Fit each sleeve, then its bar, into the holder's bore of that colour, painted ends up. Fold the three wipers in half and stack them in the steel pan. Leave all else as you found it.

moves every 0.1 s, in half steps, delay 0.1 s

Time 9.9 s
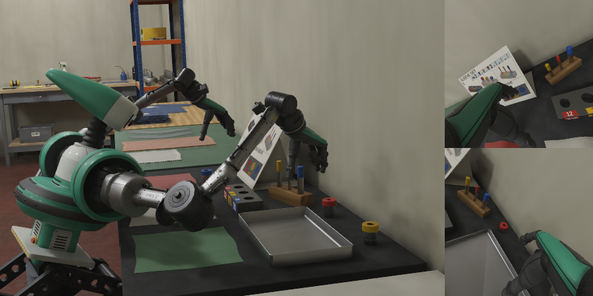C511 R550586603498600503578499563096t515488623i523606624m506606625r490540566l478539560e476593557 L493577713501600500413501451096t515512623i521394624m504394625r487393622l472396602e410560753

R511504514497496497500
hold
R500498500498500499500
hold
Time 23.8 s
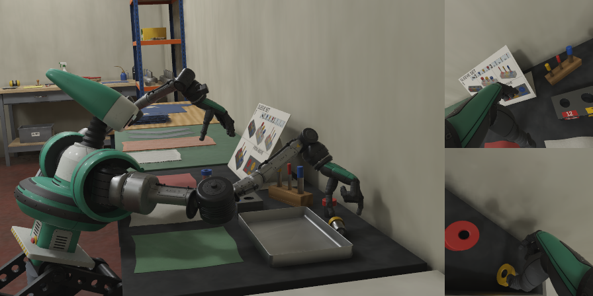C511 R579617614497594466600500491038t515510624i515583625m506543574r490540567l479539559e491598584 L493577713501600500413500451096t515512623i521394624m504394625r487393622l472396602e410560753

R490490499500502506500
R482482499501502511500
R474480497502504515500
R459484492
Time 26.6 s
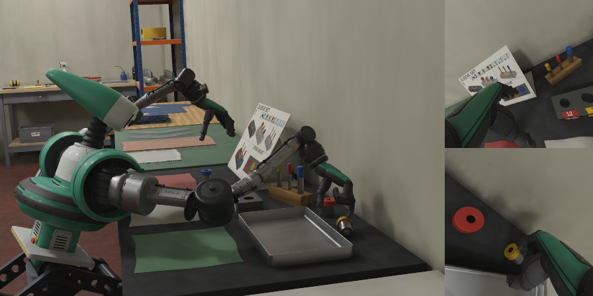C511 R572617612487593467599510489038t515510624i516583626m506543574r490540567l479539559e490598582 L493577713501600500413501451096t515512623i521394624m504394625r487393622l472396602e410560753

R502492499
R506494502499498498500
R511498505500498494500
R518502509499496489500
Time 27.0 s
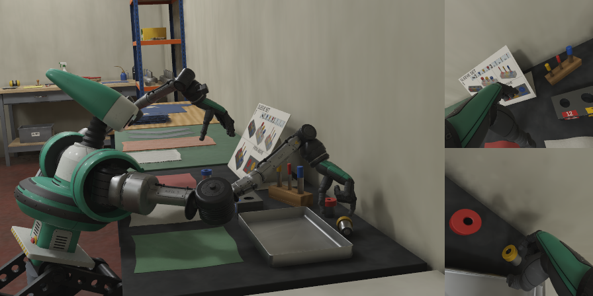C511 R573616612489594466599508489038t515510624i515583626m506543574r490540567l479539559e491598583 L493577713501600500413501451096t515512623i521394624m504394625r487393622l472396602e410560753

R523504513500496487500
R521504512499496489500
R516504509500496492500
hold
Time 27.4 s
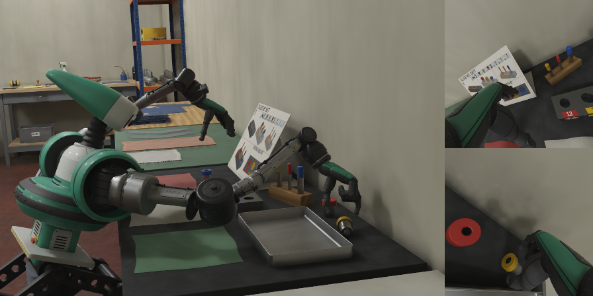C511 R578616614496594466600501492038t515510624i515583626m506543574r490540567l479539559e491599584 L493577713501600500413500451096t515512623i521394624m504394625r487393622l472396602e410560753

R502500501
hold
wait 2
R497508495e498496491
R496518491500498500500
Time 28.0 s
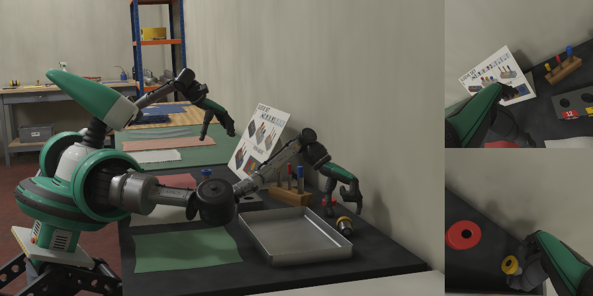C511 R578617614498594466600500492038t515510624i515583626m506543574r490540567l479539559e491599583 L493577713501600500413500451096t515512623i521394624m504394625r487393622l472396602e410560753

R496528486
R495532488500496500500
R497526489
R498516493
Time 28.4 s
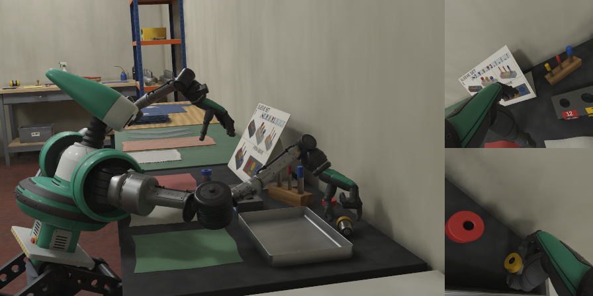C511 R578622612498594466600500494038t515510624i515583626m506543574r490540567l479539559e489600580 L493577713501600500413500451096t515512623i521394624m504394625r487393622l472396602e410560753

R499508496
hold
hold
hold
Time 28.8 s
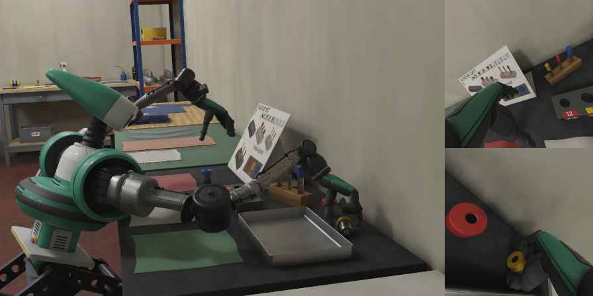C511 R578624611498594466600500494038t515510624i515583626m506543574r490540567l479539559e489601579 L493577713501600500413500451096t515512623i521394624m504394625r487393622l472396602e410560753

hold
Rt500502500i500498500
Rt500504500i500496500
Rt500504500i500496500
Rt500504500i500495500
Rt500504500i500495500
Rt500504500i500495500
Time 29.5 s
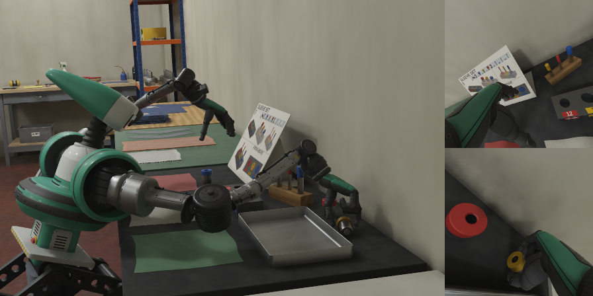C511 R578624611498594466600500494031t515515624i515578626m506543574r490540567l479539559e489601579 L493577713501600500413500451096t515512623i521394624m504394625r487393622l472396602e410560753

Rt500504500i500494500
Rt500504500i500494500
Rt500504500i500494500
Rt500501500i500499500
Rt500504499i500494498r500500499
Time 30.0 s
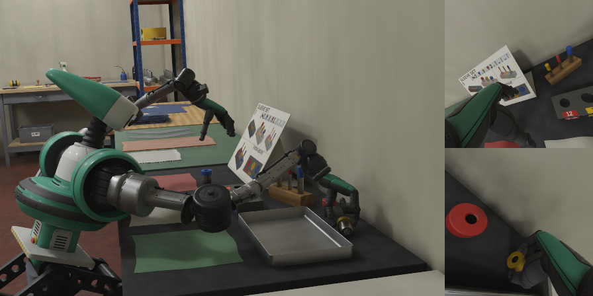C511 R578624611498594466600500494023t515519625i515572626m506543574r490540567l479539559e489601579 L493577713501600500413500451096t515512623i521394624m504394625r487393622l472396602e410560753

Rt500507499i500491498m500500497r500500497l500500497
hold
Rt500507499i501492499m500500497r500500497
R498496499m500500497r500500497l501501498
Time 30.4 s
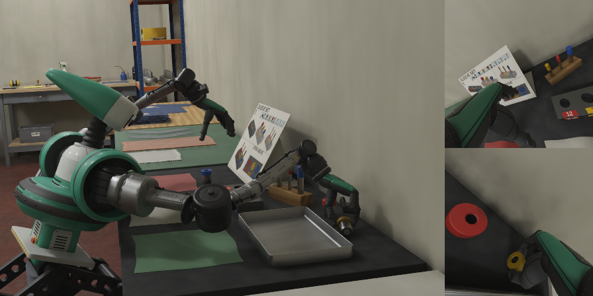C511 R578624611498594466600500495022t515520624i515571625m506543571r490540564l479539557e489601579 L493577713501600500413500451096t515512623i521394624m504394625r487393622l472396602e410560753

R499490498m500500497r500500497l501501498
R499480496500498500500m500500497r500500497l500501498
R500472494
R498468491498498499500m500500497r500501498l500500498
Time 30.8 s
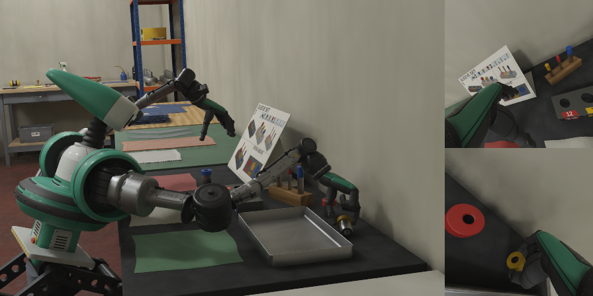C511 R578622611498594466600500495022t515520624i515571626m506543568r490540560l479541554e489601579 L493577713501600500413500451096t515512623i521394624m504394625r487393622l472396602e410560753

R497468489
R498468485498500501500
R499472483m500501499r500501499l500501499
R499476483498500499500
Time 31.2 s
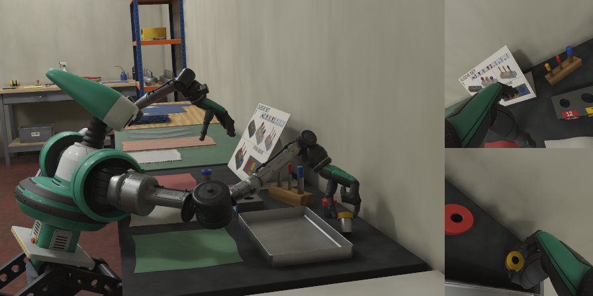C511 R578616608498594465600500496022t515520624i515571626m506543565r490541559l479541553e489599578 L493577713501600500413500451096t515512623i521394624m504394625r487393622l472396602e410560753

R498472487498500499500
R498468491498500499500r499501499
R497468495498500499500
R499474498
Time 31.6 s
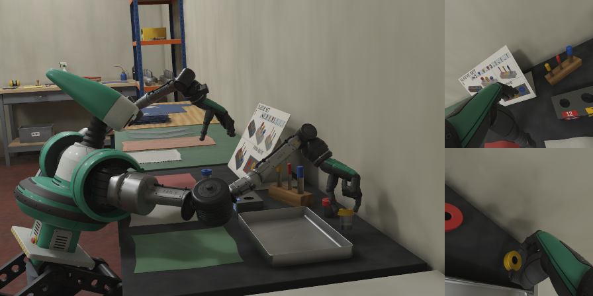C511 R578612606498593464600500496023t515520624i515571626m506544564r490542558l478542552e489597578 L493577713501600500413500451096t515512623i521394624m504394625r487393622l472396602e410560753

R499482498
hold
hold
hold
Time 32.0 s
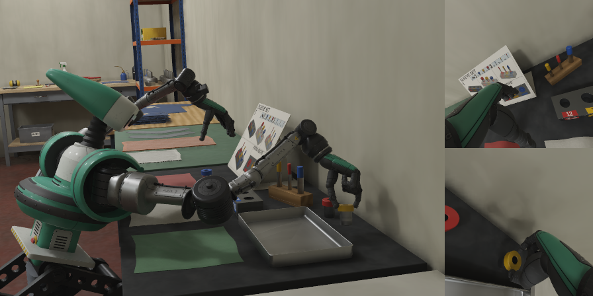C511 R577609605499593463600500496023t515520624i515571626m506544564r489542557l478542552e489596579 L493577713501600500413500451096t515512623i521394624m504394625r487393622l472396602e410560753

R493488504500498500500t500512498i501487497
R484476512502496501500t501519496i503481495
R468456524504490501500t501521495i503480494m500501499r500501499
R452442536506486502500t501522495i503479494l500500499
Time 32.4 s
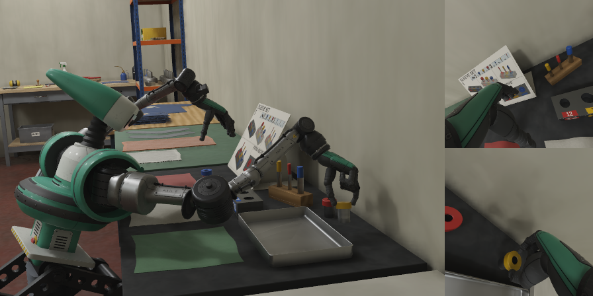C511 R576607607499593464600500498022t515520624i516570626m506544564r489542557l478542552e489596578 L493577713501600500413500451096t515512623i521394624m504394625r487393622l472396602e410560753

R434438547508484502500e494484486
R424442555510482503500r500500499
R415456563512480503500m500500499
R410468565513478504500
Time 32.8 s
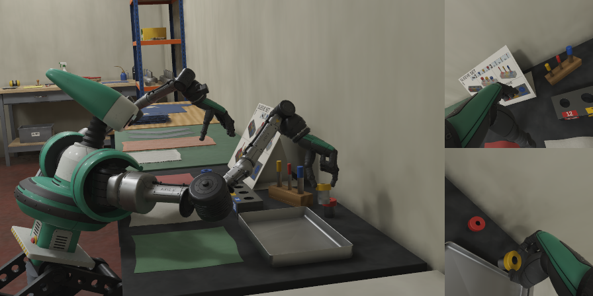C511 R560595618503595470599501512022t515520624i516570625m506545563r490543556l478542551e488593575 L493577713501600500413500451096t515512623i521394624m504394625r487393622l472396602e410560753

R408482567513478504500
R405490568512478503500
R405496570512480503500e496504493
R407498569512480503500e499502498
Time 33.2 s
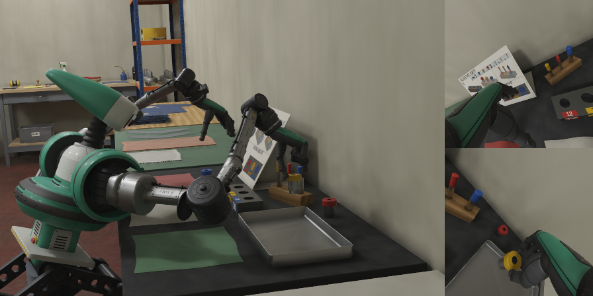C511 R544593630506597477597500525022t515520624i516570625m506545563r490543556l478542551e487594573 L493577713501600500413500451096t515512623i521394624m504394625r487393622l472396602e410560753

R415496563510482503500e500492500
R426498555507484504500e502492501
R444496542507490504500e502488501
R463498527505494504500e501494498
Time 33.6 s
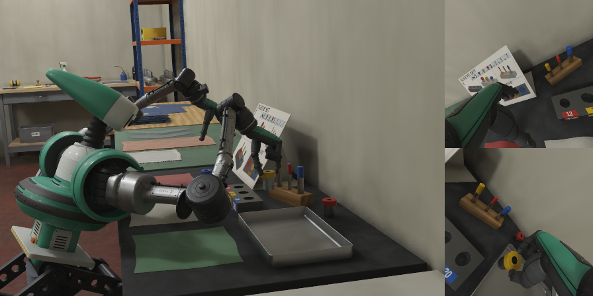C511 R528593642507598483593500537022t515520624i516570625m506545563r490543556l478542551e487593573 L493577713501600500413500451096t515512623i521394624m504394625r487393622l472396602e410560753

R484496512
R494496505
hold
hold
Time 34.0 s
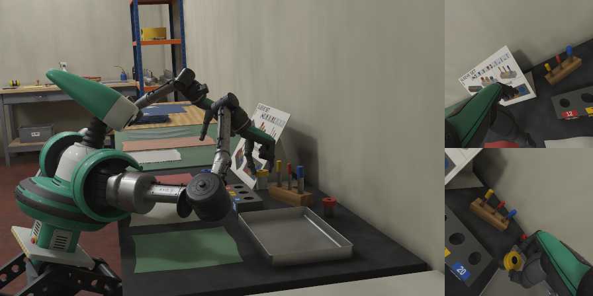C511 R525593645506599485592500538022t515520624i516570625m506545563r490543556l478542551e487592573 L493577713501600500413500451096t515512623i521394624m504394625r487393622l472396602e410560753

hold
hold
B500501501
B499509508
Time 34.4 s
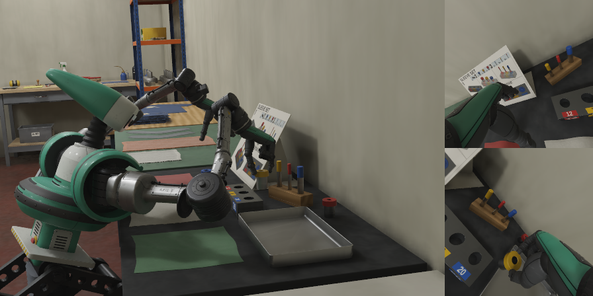C511 R525593645506599485592500538022t515520624i516570625m506545563r490543556l478542551e487592573 L493577713501600500413500451096t515512623i521394624m504394625r487393622l472396602e410560753

Rt503522494 B496523520
B493537531
B492541535
B494535530
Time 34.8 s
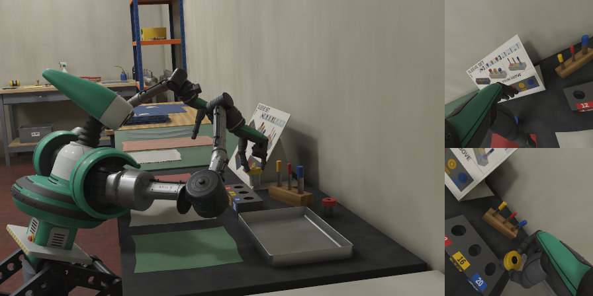C511 R518593662506599486590501544022t516521624i516570626m506545563r490543556l478542551e485592585 L482577728500600500416500446096t515512623i521394624m504394625r487393622l472396602e400560761

B497520517
R508502488502500501500
hold
Rt501521495i502479494
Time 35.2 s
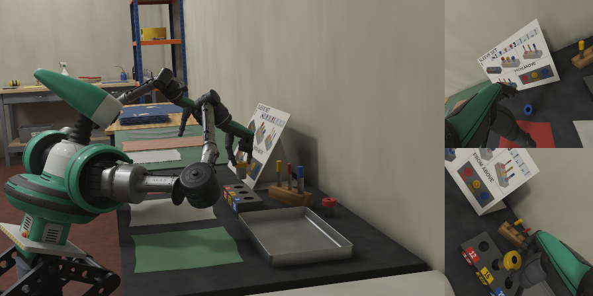C511 R512593675508599486588500548022t517521624i516570626m506545563r490543556l478542551e482592600 L473577739501600499418500442096t515512623i521394624m504394625r487393622l472396602e386560770

hold
hold
hold
hold
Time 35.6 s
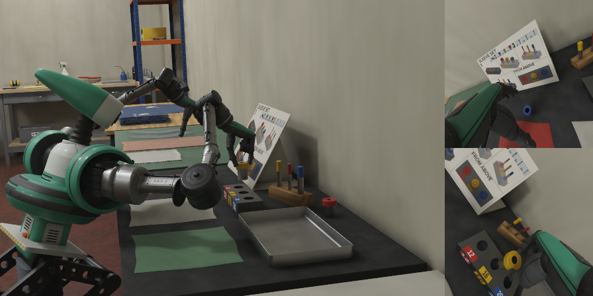C511 R512593675507599486588500548022t517521624i515570625m506545563r490543556l478542551e482592599 L473577739501600500419500442096t515512623i521394624m504394625r487393622l472396602e387560770

hold
hold
hold
R498498499 L498500499
R500500500t500521495 L500502500
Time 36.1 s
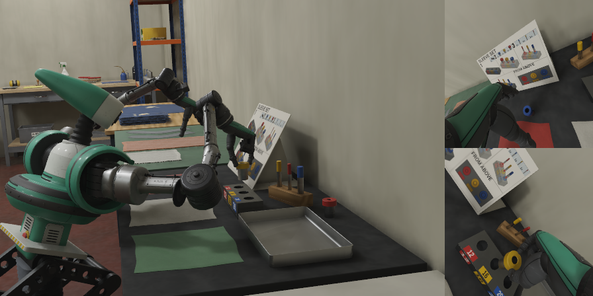C511 R512593674507599486588500548022t517521624i515570625m506545563r490543556l478542551e482592599 L473577738501600500418500442096t515512623i521394624m504394625r487393622l472396602e387560770

R500500500e493490494 Le496492501
Re489480488 Le492484500
R498496499e484470483 L496498499e488474499
Re482470482 L496506499e487476500
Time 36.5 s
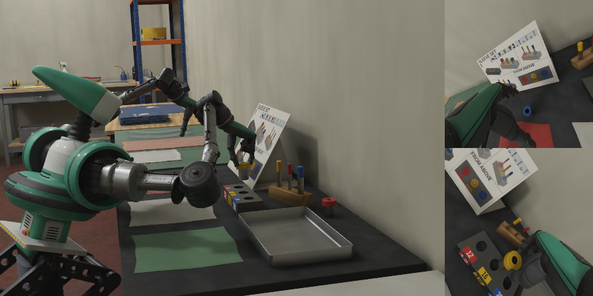C511 R512593675508599486588500548022t516520624i515570625m506545563r490543556l478542551e481591598 L473577738501600500418501442096t515512623i521394624m504394625r487393622l472396602e386558770

Re481464480 Le486470498
R498500499e479460479 Le486468498
Re480460482 Le487468496
Re480458484 Le487466496
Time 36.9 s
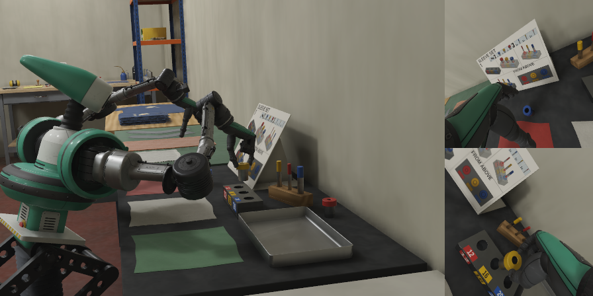C511 R512593674507599486588500548022t516520624i515570625m506545563r490543556l478542551e476582593 L473578738501600500418501442096t515512623i521394624m504394625r487393622l472396602e383550769

Re482460484 L498500499e487466496
R498498499e483460487 Le487466494
R498498499e484464489 L498500499e489470495
Re486468492 Le491474495
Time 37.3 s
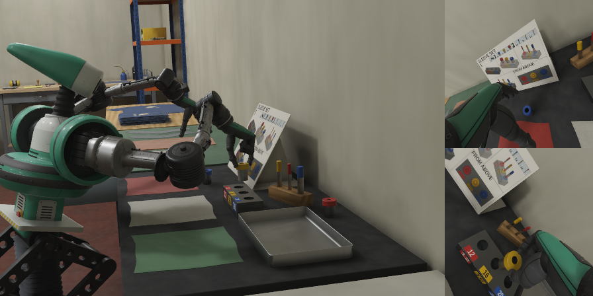C511 R512593674507599486588500548022t515520624i515570625m506545563r490543556l478542551e473576590 L473578738501600500418500442096t515512623i521394624m504394625r487393622l472396602e381545768

R500494500e490474493 L498498499e493480496
Re493482496 Le495486496
R498496499
hold
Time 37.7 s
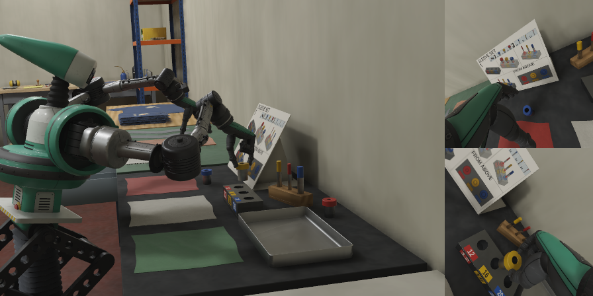C511 R512593674507599486588500548022t515520624i515570625m506545563r490543556l478542551e471570589 L473578738501600500418500442096t515512623i521394624m504394625r487393622l472396602e379541767

R498496499 L498498499
hold
hold
hold
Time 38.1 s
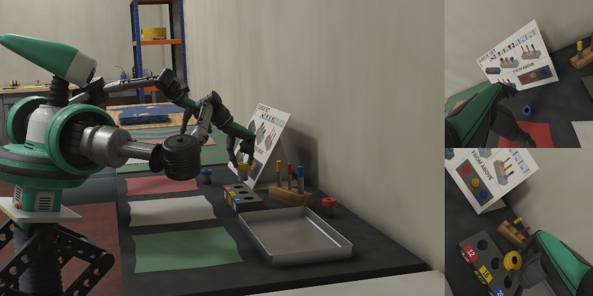C511 R512593674507599486588500548022t515520624i515570625m506545563r490543556l478542551e471570589 L473578738501600500419500442096t515512623i521394624m504394625r487393622l472396602e379541767

R498496499
R498506499
R498516499
R498524499
R498524499
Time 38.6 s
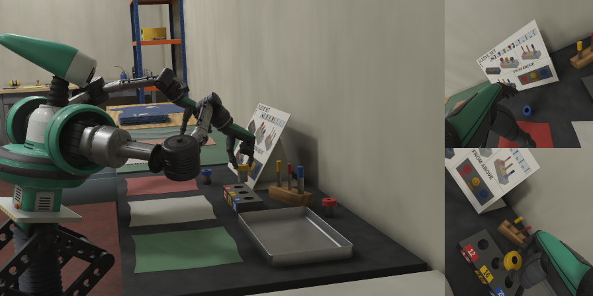C511 R512595674507599486588500548022t515520624i515570625m506545563r490543556l478542551e470571588 L473577738501600500419500442096t515512623i521394624m504394625r487393622l472396602e379540767

R498514499
hold
hold
R498504499504500501500
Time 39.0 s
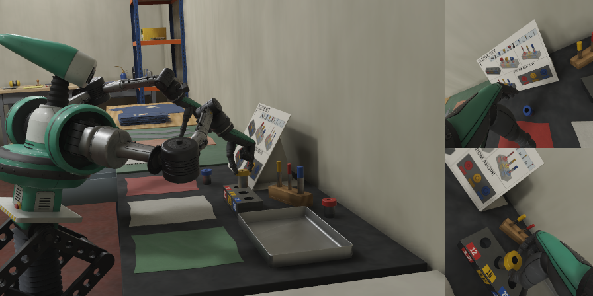C511 R512599674507599486588500547022t515520624i515570625m506545563r490543556l478542551e470572588 L473577738501600500419500442096t515512623i521394624m504394625r487393622l472396602e379540767

R500514500506500500500
R502518501506500500500
R502516501t500521495
R500514500502500501500
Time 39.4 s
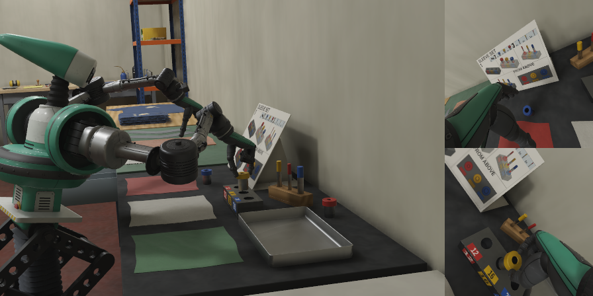C511 R512601675507599489588499548022t515520624i515570625m506545563r490543556l478542551e469572586 L473577738501600500419500442096t515512623i521394624m504394625r487393622l472396602e379540767

R498512499
R498510499
R498510499
R501510498
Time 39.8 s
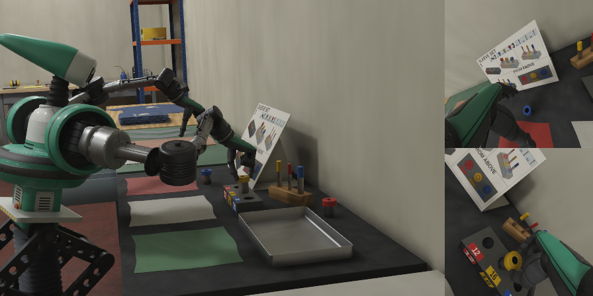C511 R512604675507599490588498548022t514521624i515570625m506545563r490543556l478542551e468573585 L473577738501600500419501442096t515512623i521394624m504394625r487393622l472396602e379540767

R501510498
hold
hold
hold
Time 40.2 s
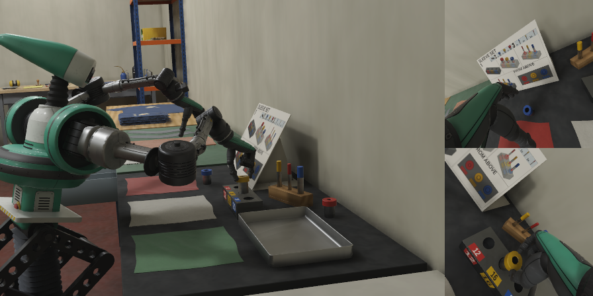C511 R512604675507599490588498548022t514520624i515570625m506545563r490543556l478542551e468573585 L473577738501600500419501442096t515512623i521394624m504394625r487393622l472396602e379540767

hold
hold
hold
R503500497
R503494497502500501500
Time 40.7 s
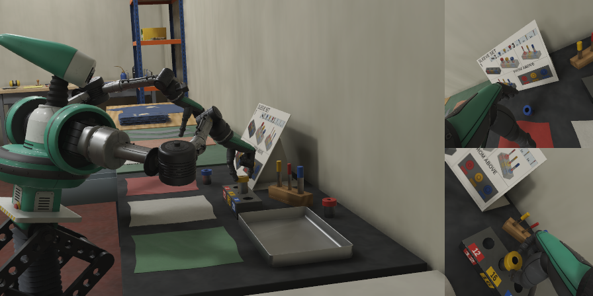C511 R512604675507599490588498548022t514520624i515570625m506545563r490543556l478542551e468573585 L473577738501600500419501442096t515512623i521394624m504394625r487393622l472396602e379540767

R503492497507500498500
R499490498509500496500
R498496499
R498506501t503522495
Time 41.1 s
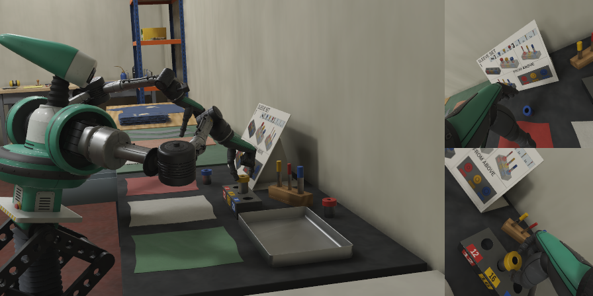C511 R512603674508599494588496547022t514520624i515570625m506545563r490543556l478542551e468572583 L473577738501600500418500442096t515512623i521394624m504394625r487393622l472396602e379540767

R499512502
R500512500
R500512500
R500512500
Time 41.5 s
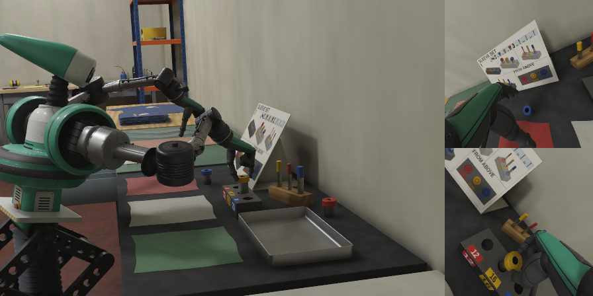C511 R512604675509599495588495547022t514520624i515570625m506545563r490543556l478542551e467573583 L473577738501600500418501442096t515512623i521394624m504394625r487393622l472396602e379540767

hold
hold
R500504500
R500496500
R498494499497500503500
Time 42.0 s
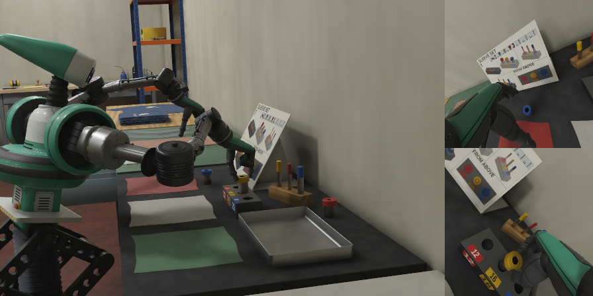C511 R512604675509599495588495547022t514520624i515570625m506545563r490543556l478542551e467573583 L473577738501600500419501442096t515512623i521394624m504394625r487393622l472396602e379540767

R498494499497500503500
R498498499
R498504499e500494500
R498510499
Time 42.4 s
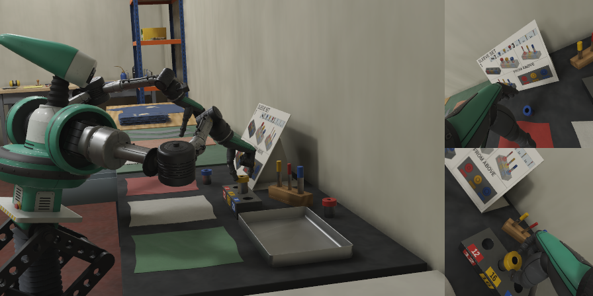C511 R512604675507600493588497548022t515520624i515570625m506545563r490543556l478542551e468573584 L473577738501600500419501442096t515512623i521394624m504394625r487393622l472396602e379540767

R498510499
hold
hold
hold
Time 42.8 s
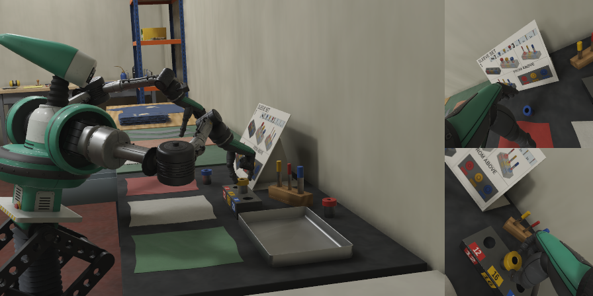C511 R511606674507600493588497547022t515520624i515570625m506545563r490543556l478542551e467572583 L473577738501600500419500442096t515512623i521394624m504394625r487393622l472396602e379540767

R500508500
R500520500
R500528500
R498528499
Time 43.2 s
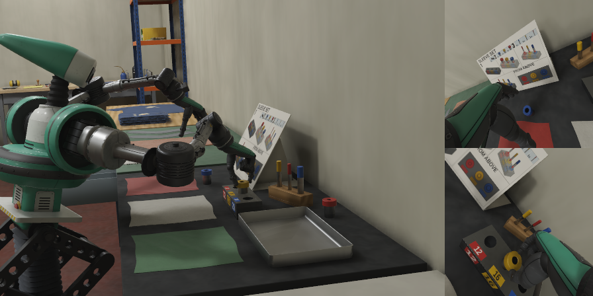C511 R512609674507600493588497547022t515520624i515570625m506545563r490543556l478542551e467573583 L473577738501600500419501442096t515512623i521394624m504394625r487393622l472396602e379540767

R498524499
R498516499500500500500
hold
Rt502517496i502485496
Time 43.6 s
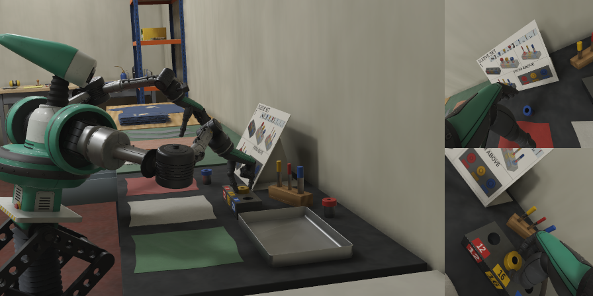C511 R512613674507600493588497547022t515520624i515570625m506545563r490543556l478542551e467574583 L473577738501600500419501442096t515512623i521394624m504394625r487393622l472396602e379540767

R500500500t501506499i501495499
Rt500499500i500501500
Rt500499500i500501500
Rt500498500i500501500
Rt500498500i500502500
Rt500495500i500506500m500499502r500499501l500499501
Rt500491500i500511500m500499505r500498504l500500503
Rt500494500i500509500m500500506l500499504
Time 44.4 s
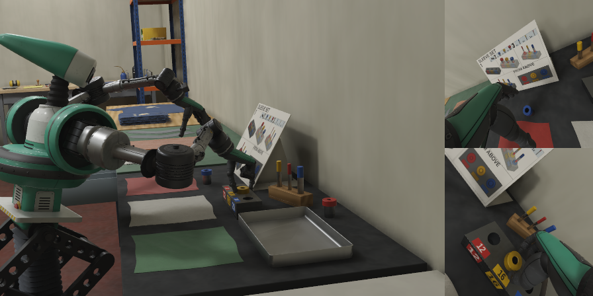C511 R512613674507600493588497547028t515516624i515575626m506545563r490542556l478541551e467574583 L473577738501600500419501442096t515512623i521394624m504394625r487393622l472396602e379540767

Rm500500506r500499507l501497504
Ri500501500m500500506l501498504
Rm500499505r500500504l501499504
R500496500r500500502
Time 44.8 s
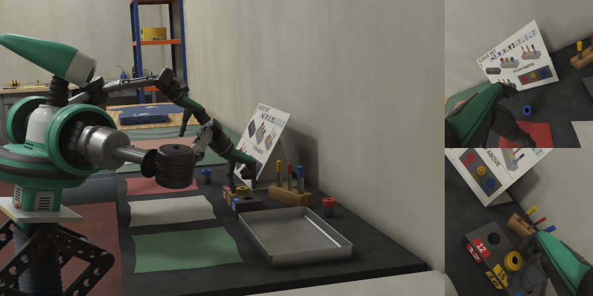C511 R512613674507600493588497547038t515510624i515583626m506544571r490540564l478539557e467574583 L473577738501600500419501442096t515512623i521394624m504394625r487393622l472396602e379540767

R500488500
R500476500r500500501
R498460501
R498444501
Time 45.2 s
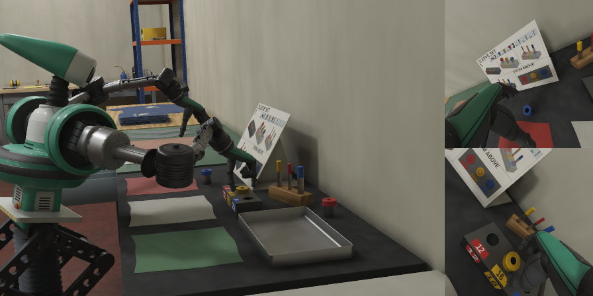C511 R512610674507600493588497547038t515510624i515583626m506543574r490540566l478539559e467573583 L473577738501600500419501442096t515512623i521394624m504394625r487393622l472396602e379540767

R500434500
R500432500
R500446500
R500464500
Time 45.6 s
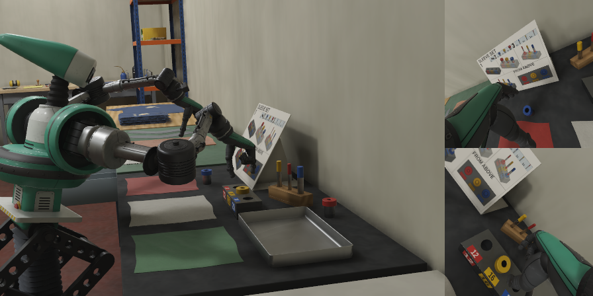C511 R511599675507600493588497547038t515510624i515583626m506543574r490540566l478539559e468571584 L473577738501600500419501442096t515512623i521394624m504394625r487393622l472396602e379540767

R500484500
hold
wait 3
Ri500501500m500500501
Rt500495501i502507501m500501512
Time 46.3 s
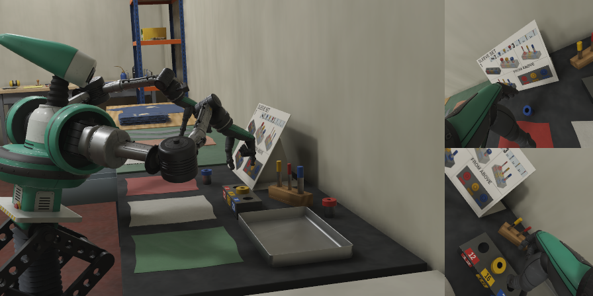C511 R511594675507600493588497547038t515510624i515583626m506543574r490540566l478539559e469571585 L473577738501600500419501442096t515512623i521394624m504394625r487393622l472396602e379540767

Rt500487501i505515501m499514535
Rt500481499i506516499m499537546
Rt500484497i506514497m501557535
Rt501491498i504507498m501541516
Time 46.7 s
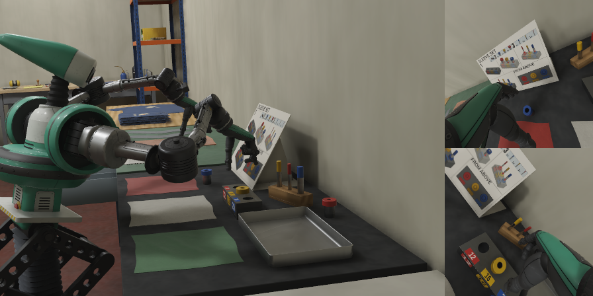C511 R511594675507600493588497547074t515494625i521599626m505568619r490540566l478539559e469571585 L473577738501600500419501442096t515512623i521394624m504394625r487393622l472396602e379540767

Rm501526501
Rm500511499
hold
hold
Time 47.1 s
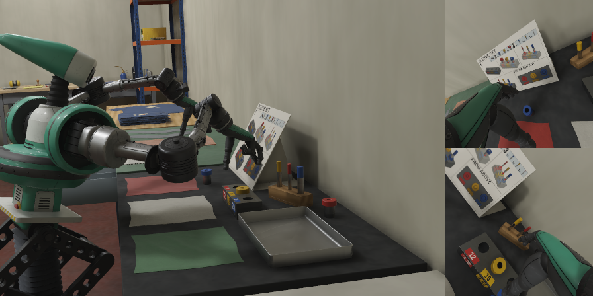C511 R511594675507600493588497547096t515488623i524606624m506605625r490540566l478539559e469571585 L473577738501600500419501442096t515512623i521394624m504394625r487393622l472396602e379540767

hold
R495500509500498500500t500510501i500494501m500494500 L492500506
R491502522t500516501i500489501m500489500e508498517 L482502513500502500500
R483504545499494502500t499515501i500488501m500488500 L464506529
R475506566501490502500t499511500i500489500m500488500 L450508542500504500500
